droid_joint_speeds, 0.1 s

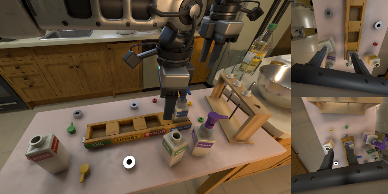R joints 127 51 -111 88 -68 99 124, 460 -300 254, 0 0 -100, -100 0 0, 34. L joints 115 -7 -94 83 -65 87 -14, 345 -120 200, 1 0 -100, 98 -22 1, 72. Torso joints 401. Base. Camera 123 -18 424, 75 -16 -64, -21 -98 0

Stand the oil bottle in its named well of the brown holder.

[0.00, 0.00, 0.00, -0.01, 0.00, 0.00, -0.01, 0.69, 0.12, -0.24, -0.13, 0.27, 0.16, -0.30, 1.74, 0.35, 0.000, 0.000, 0.000, 0.00]
